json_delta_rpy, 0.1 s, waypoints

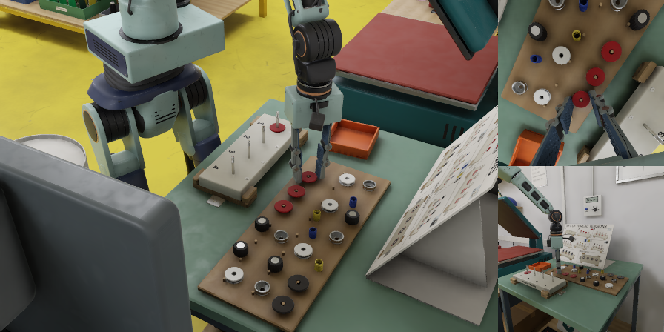R 541 39 39, 0 0 -100, -41 -91 0, 35. Base. Camera 1208 -640 771, -62 49 -61, 63 78 -1

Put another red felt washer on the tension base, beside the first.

{"arm": {"position": {"x": -1.0, "y": -0.1, "z": 35.8}, "grip": 0.21}, "base": {"forward": 0.5, "left": -0.3, "turn_left": 0.0}}
